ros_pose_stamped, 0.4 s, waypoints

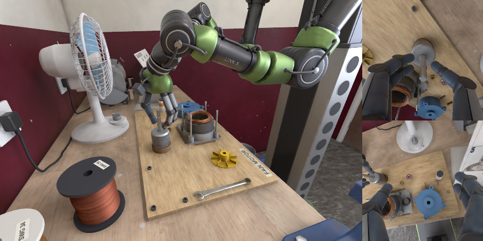R 537 -112 223, 57 -1 -82, -17 -98 -11, 114, tips 0 -66 146, 12 65 147, -12 65 147. L 645 118 106, 0 0 -100, 65 -76 0, 30, tips 0 24 146, 12 -23 147, -12 -23 147. Base. Camera 721 562 322, -27 -86 -44, -95 32 -3
right_pose: {position: {x: 0.5366, y: -0.1119, z: 0.2233}, orientation: {x: -0.949, y: 0.100, z: -0.299, w: 0.026}}
right_gripper: {position: 0.1137}
right_thumb: {thumb_x: 0.0000, thumb_y: -0.0659, thumb_z: 0.1458}
right_index: {index_x: 0.0115, index_y: 0.0651, index_z: 0.1465}
right_middle: {middle_x: -0.0115, middle_y: 0.0646, middle_z: 0.1466}
left_pose: {position: {x: 0.6454, y: 0.1181, z: 0.1063}, orientation: {x: 0.939, y: 0.344, z: -0.001, w: 0.002}}
left_gripper: {position: 0.0298}
left_thumb: {thumb_x: 0.0000, thumb_y: 0.0239, thumb_z: 0.1457}
left_index: {index_x: 0.0115, index_y: -0.0231, index_z: 0.1466}
left_middle: {middle_x: -0.0115, middle_y: -0.0230, middle_z: 0.1467}
base: {forward: 0.0000, left: 0.0000, turn_left: 0.000}

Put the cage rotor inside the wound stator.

right_pose: {position: {x: 0.5368, y: -0.1126, z: 0.2235}, orientation: {x: -0.950, y: 0.097, z: -0.296, w: 0.023}}
right_gripper: {position: 0.1130}
right_thumb: {thumb_x: 0.0000, thumb_y: -0.0659, thumb_z: 0.1459}
right_index: {index_x: 0.0115, index_y: 0.0652, index_z: 0.1464}
right_middle: {middle_x: -0.0115, middle_y: 0.0646, middle_z: 0.1465}
left_pose: {position: {x: 0.6453, y: 0.1175, z: 0.1057}, orientation: {x: 0.939, y: 0.343, z: -0.001, w: -0.003}}
left_gripper: {position: 0.0188}
left_thumb: {thumb_x: 0.0000, thumb_y: 0.0179, thumb_z: 0.1457}
left_index: {index_x: 0.0115, index_y: -0.0181, index_z: 0.1466}
left_middle: {middle_x: -0.0115, middle_y: -0.0180, middle_z: 0.1467}
base: {forward: -0.0001, left: 0.0003, turn_left: 0.000}
